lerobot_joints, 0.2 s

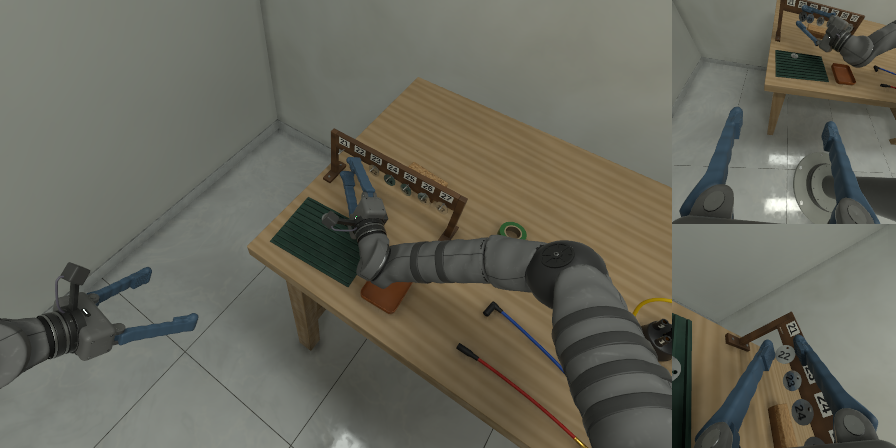R joints 78 9 -124 73 -4 -75 -98, 759 23 118, 97 23 0, 7 -30 95, 31. L joints 34 106 -65 131 127 -13 137, 415 349 155, 59 -52 -62, -63 -77 5, 124. Camera 132 42 829, 56 1 -83, 3 -100 0
{"right_j1.pos": 78.1, "right_j2.pos": 8.5, "right_j3.pos": -124.4, "right_j4.pos": 73.4, "right_j5.pos": -3.9, "right_j6.pos": -74.9, "right_j7.pos": -97.9, "right_grip.pos": 25, "left_j1.pos": 34.0, "left_j2.pos": 105.7, "left_j3.pos": -64.6, "left_j4.pos": 131.4, "left_j5.pos": 127.4, "left_j6.pos": -12.9, "left_j7.pos": 137.1, "left_grip.pos": 100}

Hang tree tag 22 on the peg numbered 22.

{"right_j1.pos": 78.1, "right_j2.pos": 8.5, "right_j3.pos": -124.8, "right_j4.pos": 72.0, "right_j5.pos": -4.6, "right_j6.pos": -73.6, "right_j7.pos": -97.4, "right_grip.pos": 22, "left_j1.pos": 34.1, "left_j2.pos": 105.7, "left_j3.pos": -64.6, "left_j4.pos": 131.4, "left_j5.pos": 127.4, "left_j6.pos": -12.9, "left_j7.pos": 137.0, "left_grip.pos": 100}
